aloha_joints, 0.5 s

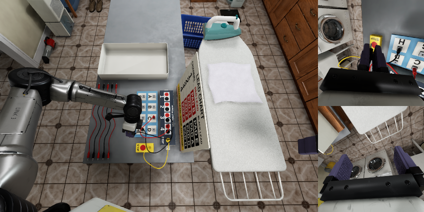R joints -13 116 11 131 108 -71 43, 355 -376 477, 0 0 -100, 0 -100 0, 94. L joints 64 42 -107 112 88 -78 -15, 294 185 161, -52 3 -86, 85 10 -51, 11. Torso joints 627. Head 17 69. Camera 213 17 850, 34 11 -93, 30 -96 0
[1.119, 0.740, -1.861, 1.959, 1.536, -1.361, -0.255, 0.11, -0.225, 2.028, 0.193, 2.282, 1.886, -1.245, 0.754, 1.00, 0.627, 0.301, 1.201]

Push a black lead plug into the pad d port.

[1.052, 0.719, -1.742, 1.833, 1.552, -1.063, -0.773, 0.00, -0.222, 2.029, 0.194, 2.281, 1.889, -1.248, 0.753, 1.00, 0.626, 0.303, 1.201]
